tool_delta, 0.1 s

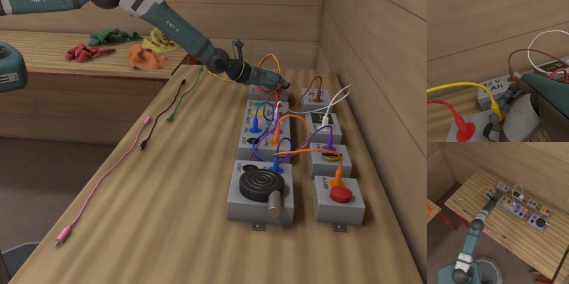R 210 423 1200, 50 57 65, 79 0 -61, 5, tips 21 33 107, 18 62 108, 7 45 63. Base. Camera 481, 0 46 89, 100 0 0

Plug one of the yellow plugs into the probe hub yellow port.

R500500500500500500507t498495500i500504499m500499506 B500500500
